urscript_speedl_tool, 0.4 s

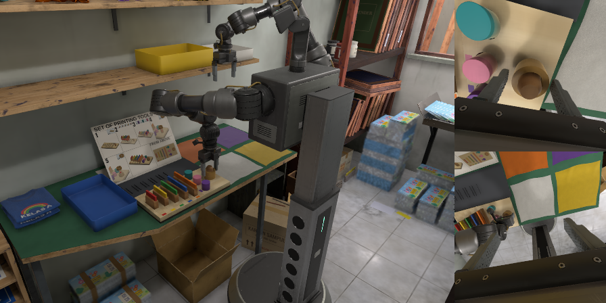R -5 405 1591, 0 100 0, 72 0 69, 110. L -70 828 1410, 0 100 0, 71 0 70, 72. Base. Camera 895, 1 46 89, 100 -2 0

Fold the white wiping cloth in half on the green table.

speedl(in_tool([0.000, 0.000, 0.000, 0.00, 0.00, 0.00]), a=5) # right
rq_move(0) # right
speedl(in_tool([0.001, -0.001, -0.033, 0.00, 0.00, 0.00]), a=5) # left
rq_move(88) # left
set_base([0.000, 0.000, 0.000])
